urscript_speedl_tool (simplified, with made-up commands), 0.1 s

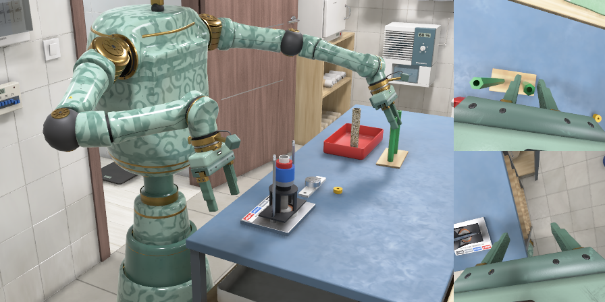R -17 570 1151, 26 96 -14, -51 1 -86, 85. L 553 608 1763, 41 88 -24, -51 0 -86, 34. Base. Camera 753, -1 37 93, 100 2 0

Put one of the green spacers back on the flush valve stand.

right: speedl(in_tool([0.000, 0.000, 0.000, 0.00, 0.00, 0.00]), a=5)
right: rq_move(57)
left: speedl(in_tool([0.000, 0.000, 0.000, 0.00, 0.00, 0.00]), a=5)
left: rq_move(255)
set_base([0.000, 0.000, 0.00])
